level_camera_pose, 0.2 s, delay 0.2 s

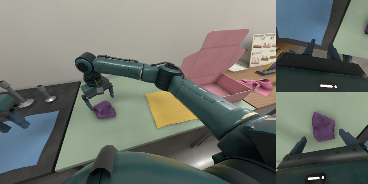R -185 354 323, 1 100 0, -68 1 -74, 110. L -423 300 156, 0 100 -1, 96 0 27, 45. Base. Head -16 42. Camera 1240, 0 67 74, 100 0 0
R454589331501600500432501426110 L394575289500600499596500527045 B500500500 E500500

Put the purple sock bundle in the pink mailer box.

R452602330500600501418501442110
